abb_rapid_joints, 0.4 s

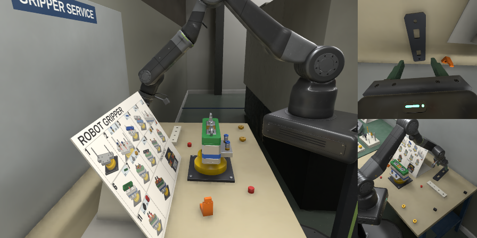R joints -48 62 69 8 26 -16, 550 470 877, 21 33 -92, -84 54 0, 72. Torso joints 543. Base. Camera -294 848 1201, 77 -55 -32, -59 -81 -3
MoveAbsJ [-48.0,62.5,68.9,8.3,26.0,-16.0], vmax, fine, tool0;
g_MoveTo 71.6;
Set_torso [543.0];
Set_base [0.0,0.0,0.0];

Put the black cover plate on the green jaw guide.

MoveAbsJ [-47.4,69.3,67.1,13.8,19.5,-22.5], vmax, fine, tool0;
